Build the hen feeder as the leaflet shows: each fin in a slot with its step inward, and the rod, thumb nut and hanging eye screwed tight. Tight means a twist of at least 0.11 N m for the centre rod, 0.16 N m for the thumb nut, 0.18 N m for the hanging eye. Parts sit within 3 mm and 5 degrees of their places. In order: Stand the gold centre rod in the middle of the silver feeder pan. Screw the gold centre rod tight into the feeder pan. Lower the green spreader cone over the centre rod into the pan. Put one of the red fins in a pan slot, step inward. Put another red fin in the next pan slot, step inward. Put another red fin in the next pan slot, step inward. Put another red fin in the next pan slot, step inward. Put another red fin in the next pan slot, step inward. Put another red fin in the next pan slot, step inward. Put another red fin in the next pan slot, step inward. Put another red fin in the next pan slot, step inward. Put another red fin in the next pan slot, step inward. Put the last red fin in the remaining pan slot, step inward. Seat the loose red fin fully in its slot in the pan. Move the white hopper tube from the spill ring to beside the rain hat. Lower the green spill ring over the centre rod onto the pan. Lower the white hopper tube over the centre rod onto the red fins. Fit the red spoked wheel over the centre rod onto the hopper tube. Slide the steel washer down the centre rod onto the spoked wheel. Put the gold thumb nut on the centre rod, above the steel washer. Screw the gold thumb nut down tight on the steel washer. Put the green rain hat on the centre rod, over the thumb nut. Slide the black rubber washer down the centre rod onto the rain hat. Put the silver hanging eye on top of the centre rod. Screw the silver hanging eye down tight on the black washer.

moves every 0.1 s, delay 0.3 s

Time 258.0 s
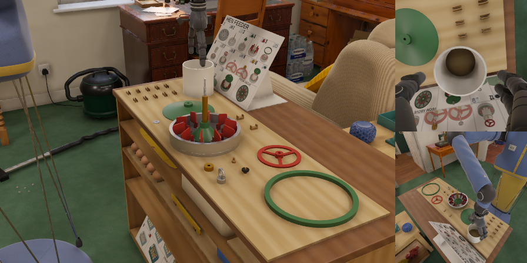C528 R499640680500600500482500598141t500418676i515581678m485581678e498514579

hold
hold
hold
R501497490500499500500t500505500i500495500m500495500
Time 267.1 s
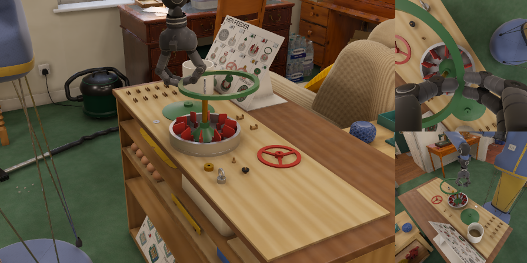C528 R484630571505600498402505521006t500484658i515512659m485513660e500505475

R493531505e504524507
R497527501501500500500e502521500
R499523501e500526495
R499513501e499523492
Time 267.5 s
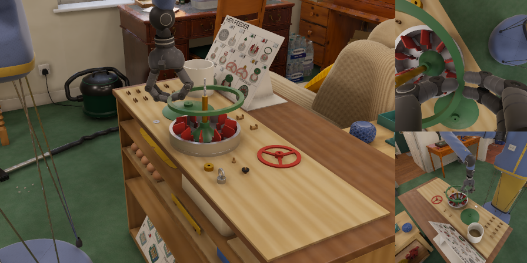C528 R476647580506600498402506518006t500484658i515512659m485513660e506516492

Re499510494
hold
hold
R499503502501500500500
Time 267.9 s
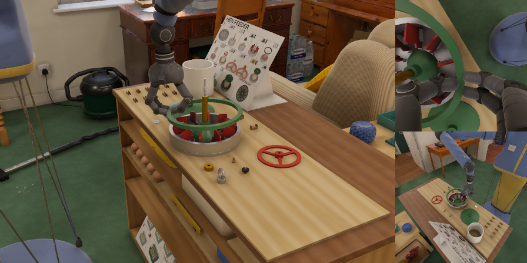C528 R475658580505600499402505518006t500484658i515512659m485513660e507526492

R500508503502500501500
R499512503502500501500
R499512502502500501500
R499511501
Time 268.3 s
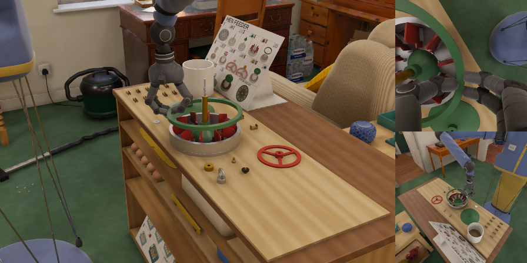C528 R475658581505600499402505518006t500484658i515512659m485513660e507526492

R499511501
R498509501
R499507501
R499504500
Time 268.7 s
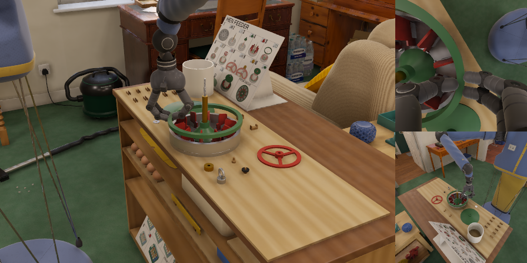C528 R475663581503600502402503518006t500484658i515512659m485513660e506530490

R498503500
hold
Rm500489493
hold
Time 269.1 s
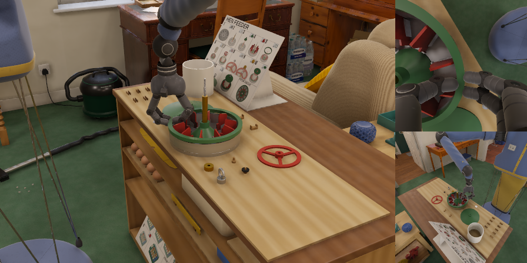C528 R475667581503600502402503518006t500484658i515512659m485513660e507533490

hold
hold
Rt500508495i500494497m500491495
Rt500503498i500498499m500497498
Rt500499500i500501500m500501500
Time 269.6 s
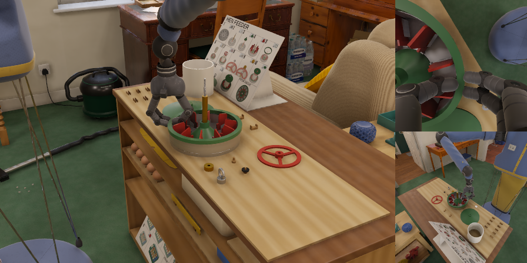C528 R475668581503600502402503518006t500484658i515512659m485513660e506534490

R499497500t500498500i500502500m500502500
R499489500t500497500i500503500m500504500
R499480501t500496500i500504500m500504500e499487496
R499474503t500494500i500508500m500508500e500483497
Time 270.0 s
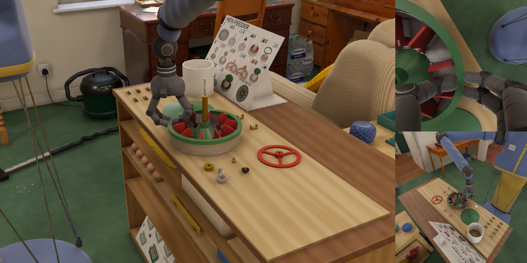C528 R475668581503600502402503518009t500482658i515513659m485514660e507534490

R500473508t500496500m500506500
R504476521
R507479535499501501500
R510483548e507489544
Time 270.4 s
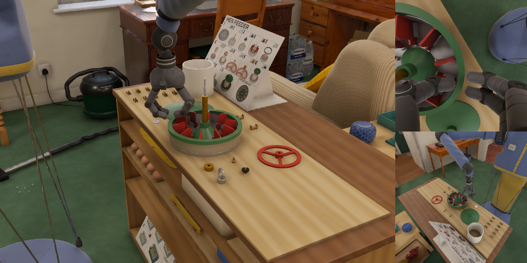C528 R475660582504600502402503518020t500477658i515519659m485520660e506529490

R512485557e507488550
R512486560500501500500e504492552
R512486561500501500500e503493550
R512488560e500498552
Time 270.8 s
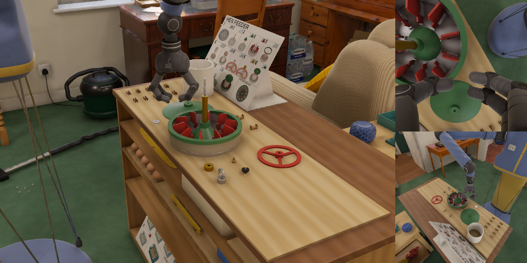C528 R479652598503600501402502519024t500476658i515522660m485522660e509523502

R514485560500501500500e499495549
R512489560e497498549
R513487561500501500500e495496549
R512488560500501500500e492497551
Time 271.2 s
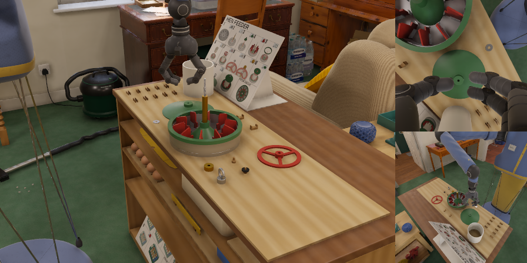C528 R486647623502600501402502520024t500476658i515523660m485522660e510519525

R512487561500501500500e489486553
R512487560e485480556
R513487560500501499500e483487555
R511490553e484499548
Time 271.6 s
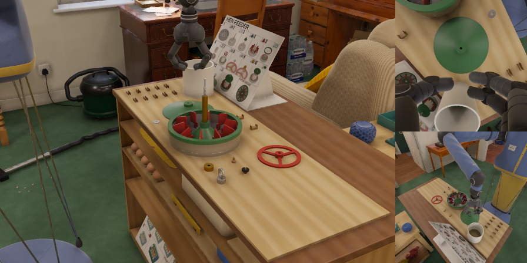C528 R492642649500600500402500521024t500476658i515523660m485522660e508518547

R509493546501501500500e486504539
R507499532e489505529
R504504520
R501503508
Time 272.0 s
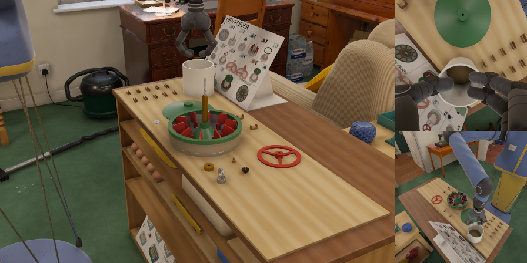C528 R497638670500600499403500523024t500476658i515523660m485522660e501512571

R499500503
hold
hold
Rt500500501i500500501
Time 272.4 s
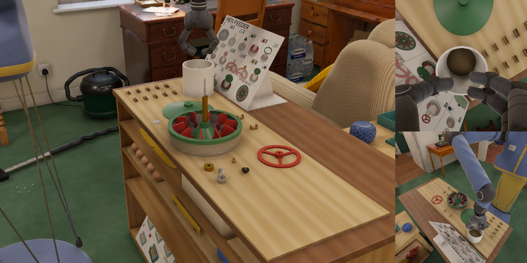C528 R499639680500600500403500523024t500476658i515523660m485522660e498513579

Rt500492508i500507507m500508507
Rt500473518i500529518m500529518
Rt500454519i500546519m500546519
Rt500445510i500552511m500552511
Rt500463502i500535502m500535502
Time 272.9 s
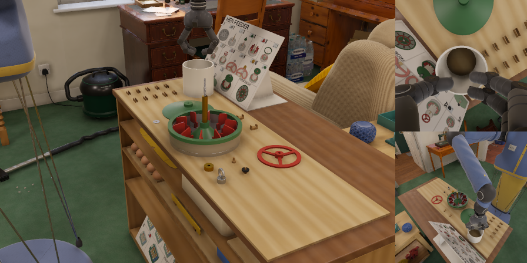C528 R499639680500600500403500523028t500474661i515524662m485524662e498513579

Rt500481497
Rt500491497i500511497m500511497
Rt500495498
hold
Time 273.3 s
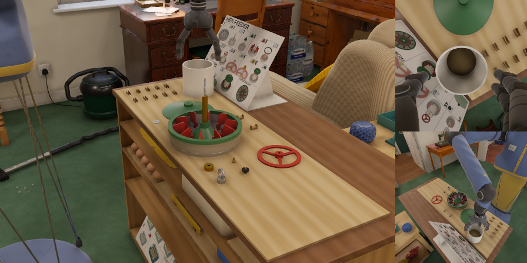C528 R499639680500600500403500523141t500417679i515580681m485580681e498513579

R499501500t500504500i500496500m500497500
R498511500t500506500m500495500
R497522499i500495500
R497528500t500504500i500496500m500496500
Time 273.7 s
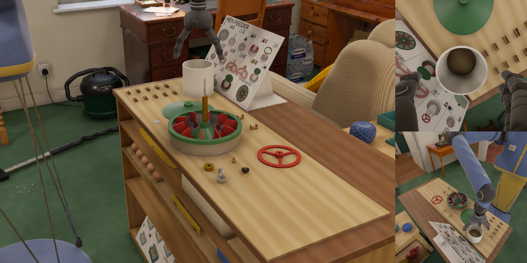C528 R499639680500600500403500523152t500408677i515590678m485590678e498513579

R498524500t500503500i500496500m500496500
R498514500t500500501i500501500m500501500
Rt500504502i500496501m500497501
Rt500502500i500499500m500498500
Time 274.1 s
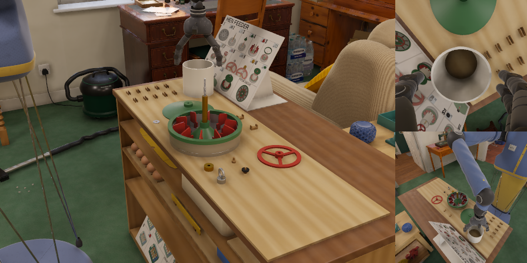C528 R499647680500600500403500523146t500415677i515583678m485584678e498519580

Rt500504501i500496501m500496501
Rt500510502i500492502m500492502
Rt500500499i500499500m500500499
Rt500504500i500497500m500497500
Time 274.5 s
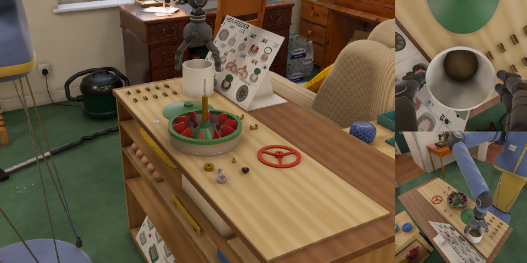C528 R499651680500600500403500523140t500419678i515580679m485581679e498521580

R500499500t500496498i500504498m500504498
Rt500495499i500504499
Ri500504499
Rt500497499
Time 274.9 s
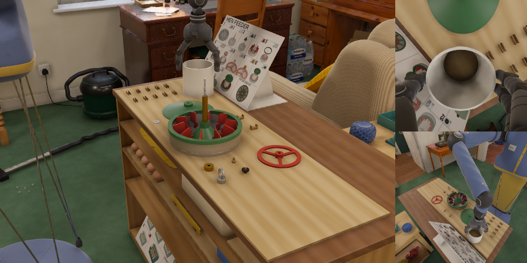C528 R499651680500600500403500523132t500423678i515576680m485577679e498521580

hold
Rt500507500i500496500m500495500
Rt500506500
Rt500505500i500496500m500495500
Ri500496500m500495500
Rm500495500
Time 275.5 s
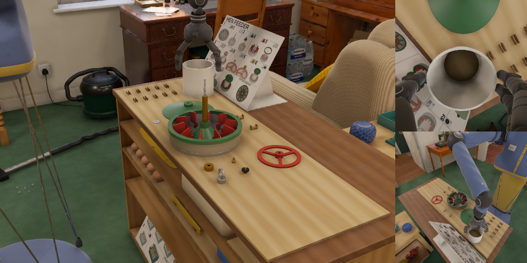C528 R499651680500600500403500523137t500420677i515579678m485579678e498521580

Rt500501500i500496500m500495500
Rt500503500i500496500m500495500
Rt500503500i500496500m500499500
Rt500503499i500496499m500501500
Rt500499500i500501500m500498500
Rt500506501i500496501m500492501
Rt500513502i500490502m500488501
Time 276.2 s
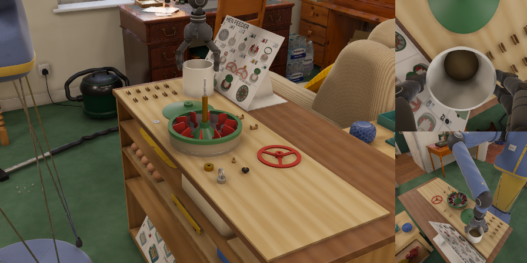C528 R499651680500600500403500523121t500427677i515571678m485570678e498521580

Rt500517501i500487501m500485501
Rt500516501i500488501
R499494500t500517501i500487501m500484501
R499484500
R499474493
R499468480e506477481
R500465466e510475468
R502463453e513475455
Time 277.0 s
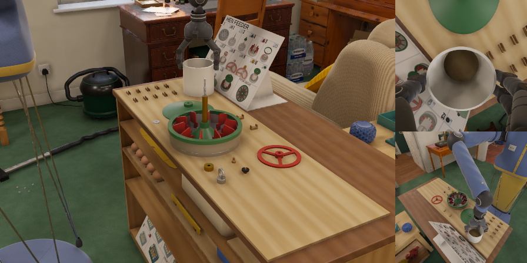C528 R499648680500600500403500523118t500428677i515569679m485569678e498520579

R502464445
R502465443
R502466442
R502466443e505478445
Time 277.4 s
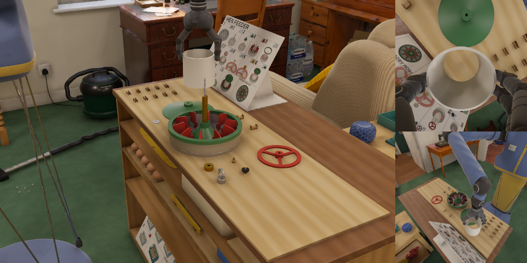C528 R500635666501600501403501523118t500428677i515569679m485569678e502509565

R502466444e502478445
R502465443e500481442
R502466443e497482442
R502466443e494482443
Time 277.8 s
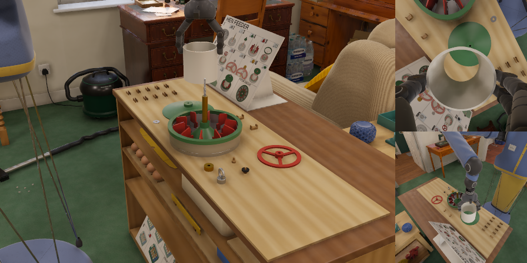C528 R501621642501600501403500523118t500428677i515569679m485569678e506499540

R503466442e491484442
R502466442e488485441
R502470445e484479446
R501476450e481474454
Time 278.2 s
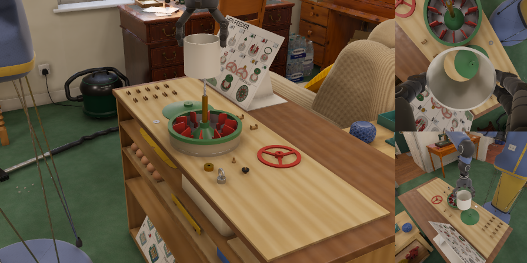C528 R502607618501600501403500523118t500428677i515569679m485569678e505490514

R501488456e483480462
R501501459e485487466
R502514463e490500470
R502524466
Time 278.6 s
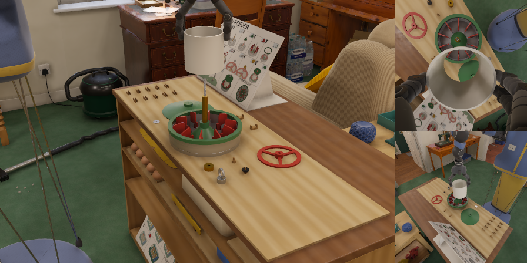C528 R503595595500600501403500523118t500428677i515569678m485569678e498481490

R500532475499500500500
R499536488
R498541498
R498548502
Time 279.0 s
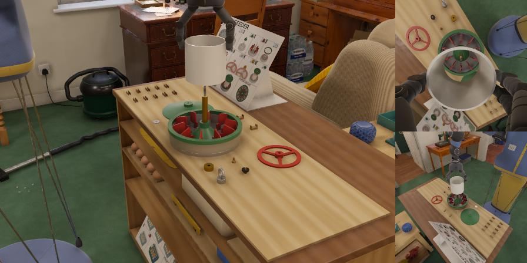C528 R504601579500600501403500523118t500428677i515569678m485569678e493480476

R498546501
R498535500
R498520500
R498508500
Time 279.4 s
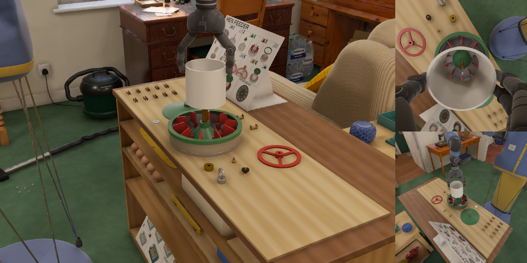C528 R504619576500600500403500523118t500428677i515569679m485569678e497491477

hold
hold
hold
hold
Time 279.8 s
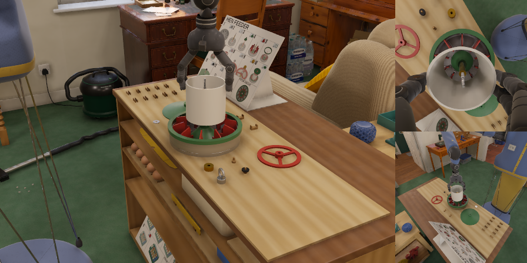C528 R504630575500600500403500523118t500428677i515569678m485569678e500498479

R498503502
R496509503
R496513502
R498513501
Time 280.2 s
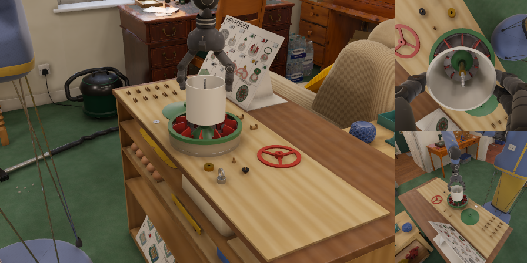C528 R504630575500600500403500523118t500428677i515569678m485569678e500498479

R499513501
R498513501
R498512501
R498511500
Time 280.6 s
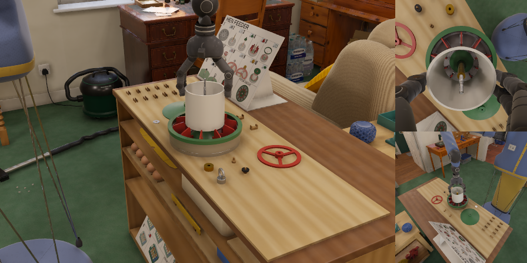C528 R503636576500600500403500523118t500428677i515569678m485569678e501502480

R498506500
Re500500501
hold
hold
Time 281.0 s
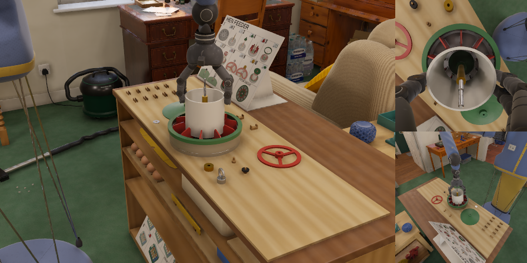C528 R503642576500600500403500523118t500428677i515569678m485568678e502505481

R499498500
hold
hold
hold
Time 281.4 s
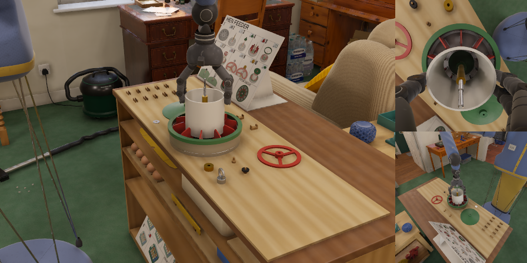C528 R503642576500600500403500523118t500428677i515569678m485568678e502505482

R498500501t500515501i500489501m500487501
R498501501t500506501i500496501m500495501
Rt500499500i500501500m500501500
R499500500t500498500i500502500m500502500
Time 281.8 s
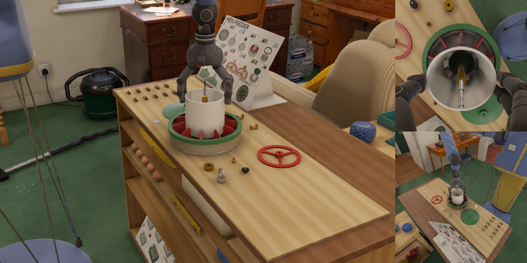C528 R503642576500600500403500523118t500428677i515569678m485568678e502505482

R499493500t500498500i500503500m500503500
R499483500t500497500i500504500m500504500
R498472501t500494500i500508500m500508500
R498465501i500506500
R499464500e493480494
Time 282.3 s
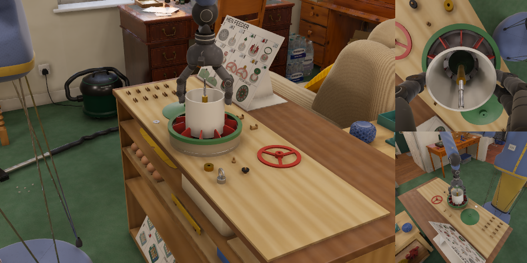C528 R503641576500600500403500523123t500425677i515571678m485571678e502505481

R499470500
R499482500
R499493501t500501500
hold
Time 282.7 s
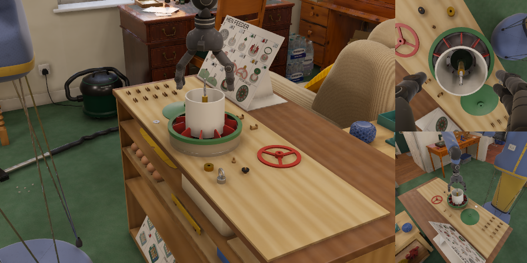C528 R503628576500600500403500523136t500419676i515578679m485578678e500498478

hold
R500489499t500505500i500497499m500496500
R504480497500501499500t500512500i500489499m500488500
R514479493500503499500t500511500i500489500m500488500
